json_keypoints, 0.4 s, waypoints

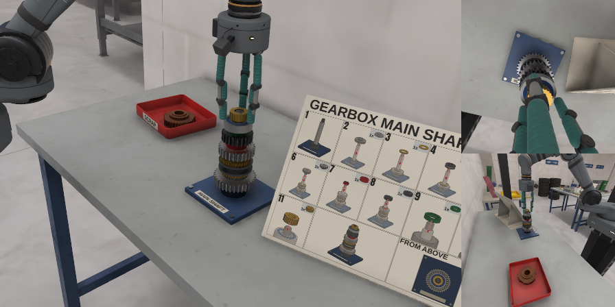R 528 -324 213, 1 -1 -100, 89 -45 1, 52. Camera -102 -951 614, 61 62 -49, 73 -68 5
{"arm": {"points": [527.3, -323.0, 333.0, 496.0, -307.6, 212.7, 560.1, -340.1, 213.4]}}

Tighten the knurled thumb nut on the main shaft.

{"arm": {"points": [527.2, -322.5, 332.4, 514.7, -326.1, 212.3, 541.5, -321.4, 212.5]}}
